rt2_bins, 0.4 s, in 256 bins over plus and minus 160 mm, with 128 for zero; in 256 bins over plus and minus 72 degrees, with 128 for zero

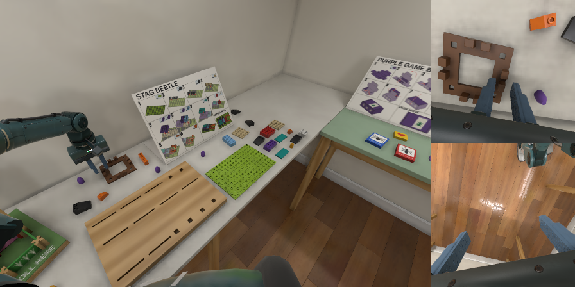R 271 -388 281, 1 1 -100, 0 100 1, 110. L 451 569 45, 0 0 -100, -83 56 0, 25. Base. Camera 110 22 585, 72 20 -66, 27 -96 0

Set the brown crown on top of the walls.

0 128 128 128 128 128 128 0 128 128 112 128 128 128 197 128 128 128
